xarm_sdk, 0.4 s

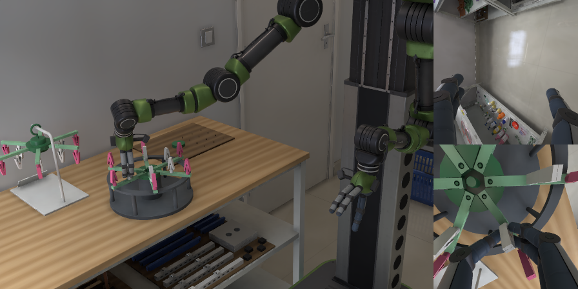R 683 -485 136, 7 5 -100, 45 89 8, 7, tips 0 -12 145, 12 12 146, -12 11 146. L 431 220 124, 71 0 -71, -71 0 -71, 126, tips 0 75 145, 12 -74 147, -12 -74 147. Base. Camera 1574 922 955, -62 -67 -41, -71 70 -5
right.set_servo_cartesian([682.7, -485.2, 136.3, 175.6, 2.6, 152.8])
right.set_gripper_position(48)
right.move_thumb(0.0, -12.3, 145.1)
right.move_index(11.5, 12.4, 146.4)
right.move_middle(-11.5, 11.3, 145.7)
left.set_servo_cartesian([431.4, 220.3, 124.2, -135.0, 0.2, -89.8])
left.set_gripper_position(850)
left.move_thumb(0.0, 75.2, 145.4)
left.move_index(11.5, -74.1, 146.5)
left.move_middle(-11.5, -74.1, 146.5)
base.move(0.0, 0.0, 0.0)

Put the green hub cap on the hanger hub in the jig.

right.set_servo_cartesian([664.3, -495.8, 198.5, 175.6, 2.6, 153.8])
right.set_gripper_position(412)
right.move_thumb(0.0, -42.2, 145.2)
right.move_index(11.5, 41.5, 146.4)
right.move_middle(-11.5, 42.0, 146.7)
left.set_servo_cartesian([431.2, 220.4, 124.1, -135.0, 0.2, -89.8])
base.move(-0.1, 0.0, 0.0)
